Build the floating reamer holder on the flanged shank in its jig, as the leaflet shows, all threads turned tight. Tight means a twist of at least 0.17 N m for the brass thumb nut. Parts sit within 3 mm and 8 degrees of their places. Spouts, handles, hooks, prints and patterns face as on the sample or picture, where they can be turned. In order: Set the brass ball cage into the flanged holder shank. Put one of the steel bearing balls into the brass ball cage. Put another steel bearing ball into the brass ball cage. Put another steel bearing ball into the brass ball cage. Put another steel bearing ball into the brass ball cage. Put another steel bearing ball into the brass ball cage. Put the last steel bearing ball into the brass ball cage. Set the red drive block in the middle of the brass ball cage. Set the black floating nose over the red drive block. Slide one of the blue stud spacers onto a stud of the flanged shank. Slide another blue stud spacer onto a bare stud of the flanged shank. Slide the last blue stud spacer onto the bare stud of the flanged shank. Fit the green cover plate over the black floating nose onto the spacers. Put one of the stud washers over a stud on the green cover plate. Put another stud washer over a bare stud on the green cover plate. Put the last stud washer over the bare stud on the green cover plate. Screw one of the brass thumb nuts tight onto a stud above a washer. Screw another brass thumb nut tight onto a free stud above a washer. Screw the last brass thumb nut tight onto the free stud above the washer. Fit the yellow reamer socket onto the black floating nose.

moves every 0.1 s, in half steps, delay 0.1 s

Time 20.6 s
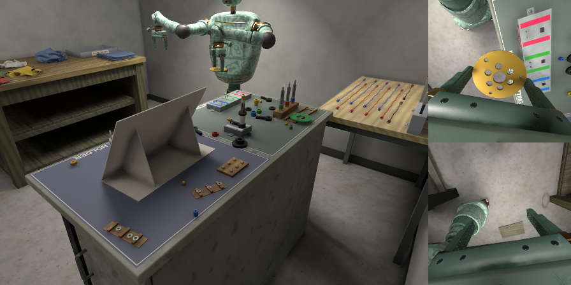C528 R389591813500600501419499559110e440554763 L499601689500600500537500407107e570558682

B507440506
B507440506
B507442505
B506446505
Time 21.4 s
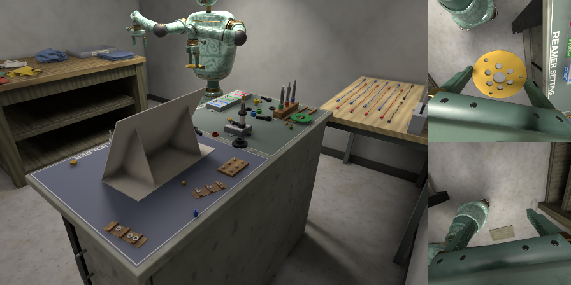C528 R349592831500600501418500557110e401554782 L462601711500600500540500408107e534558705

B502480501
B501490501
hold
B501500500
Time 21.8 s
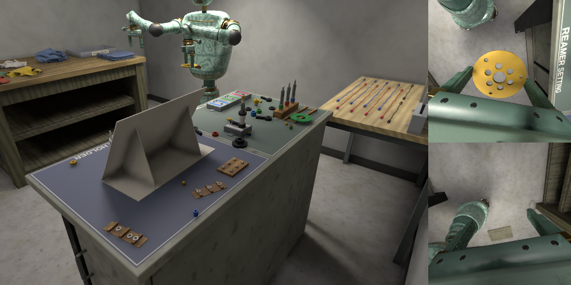C528 R344592833500600501417500556110e396554784 L457601713500600500540500409107e529558708

B502500500
B503500500
B503501500
B504501501
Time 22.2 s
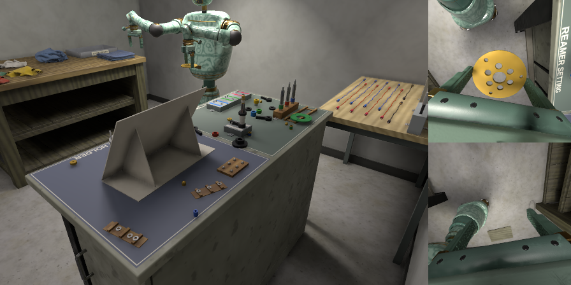C528 R344592832500600501417500556110e396554783 L457601712500600500540500409107e529558707

B505501501
B505500501
B506500501
B507501501
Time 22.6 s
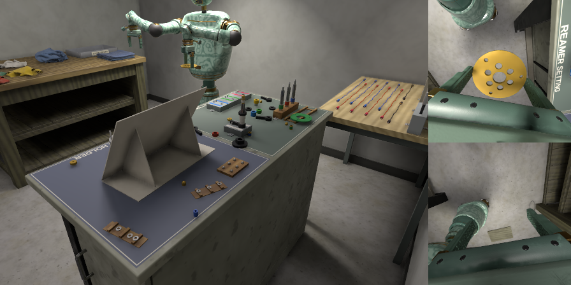C528 R343592829500600501417499556110e395554781 L457601710500600500541500409107e528558705

B508501500
B509501501
B509501501
B510501501
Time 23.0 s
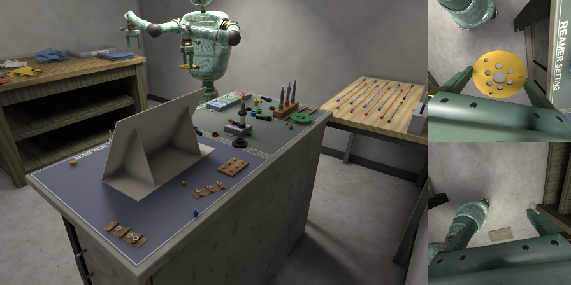C528 R341592826500600501417499556110e393554777 L455601706500600500541500409107e527558702

B511501501
B512502501
B512502501
B513502502
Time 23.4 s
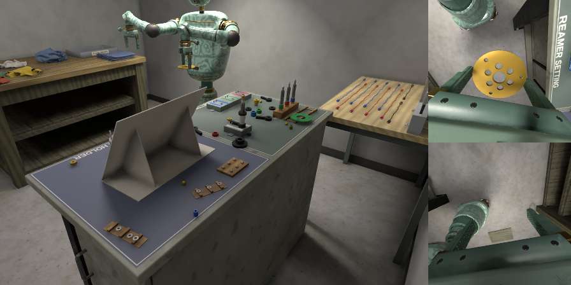C528 R339592821500600501417499556110e391554773 L453601702500600500541500409107e525558698

B514501502
B515501502
B515502501
B516502501
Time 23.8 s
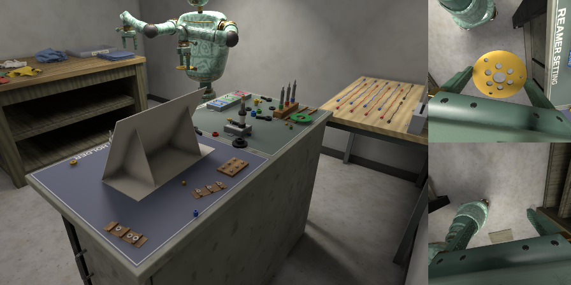C528 R336592814500600501417500555110e388554766 L451601696500600500542500409107e523558692

B516502502
B517502502
B518502502
B519502502
